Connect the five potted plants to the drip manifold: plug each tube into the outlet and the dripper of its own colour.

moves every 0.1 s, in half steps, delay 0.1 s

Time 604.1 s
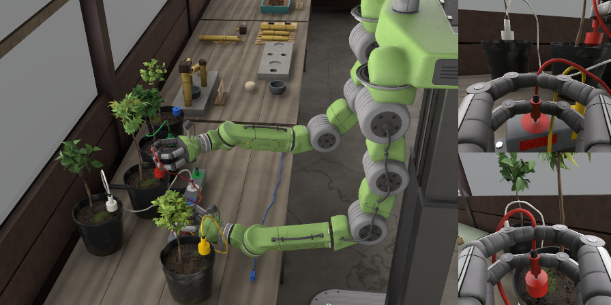C534 R433735593411500455455506589000t518494632i518505632m482511629r482489629e566738626 L450765557407497537537500593000t518508631i518497633m482491631r482513631e583748531

L502512502
R500512500
R500510500
L502508500
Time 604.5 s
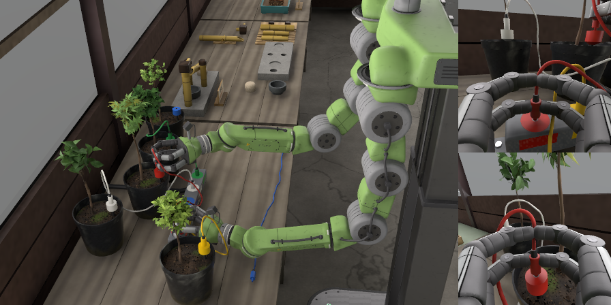C534 R433736593411500455455506589000t518494632i518505632m482511629r482489629e566738626 L450766557407497537537500593000t518508631i518497633m482491631r482513631e582748531

L502510500
R500520500 L502518500
R500530498 L504528499
R500538498 L502534500
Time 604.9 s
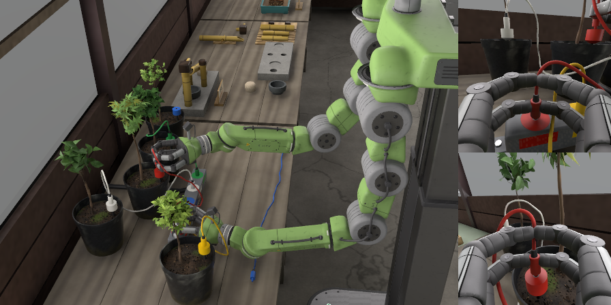C534 R433736593410499455455506589000t518494632i518505632m482511629r482488629e565739626 L450767557407496537537500593000t518508631i518497633m482491631r482513631e581748531

R500546500 L502540500
R498548500 L502542500
R496544499 L500536500m500539459
R497542496 L502536500
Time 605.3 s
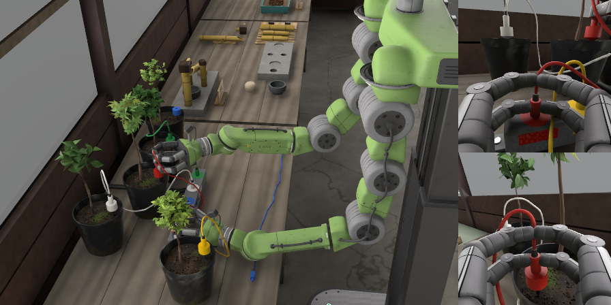C534 R433738594410498456456505589000t518494632i518505632m482511630r482489630e565739626 L450768557407495537537501593000t518508631i518497633m482490631r482513631e580748531

R501538496m500462463 L502534500
R503524495 L502518498
R505510495 L502504498
R505508495 L502502498
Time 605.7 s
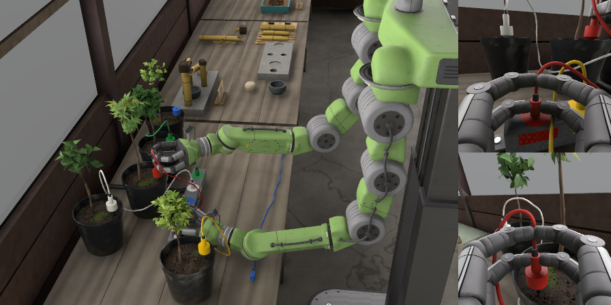C534 R432738594410499456456505589000t518494632i518505632m482511630r482489630e565739626 L450768557407497537537500593000t518508631i518497633m482491631r482513631e581748531

R505508495
L504502499
hold
hold
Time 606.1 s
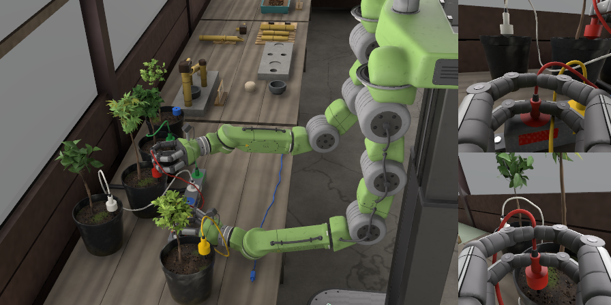C534 R432738594410500456456505590000t518494632i518505632m482511630r482489630e565739626 L449768557407498537537500593000t518508631i518497633m482491631r482513631e582748531

hold
hold
hold
hold
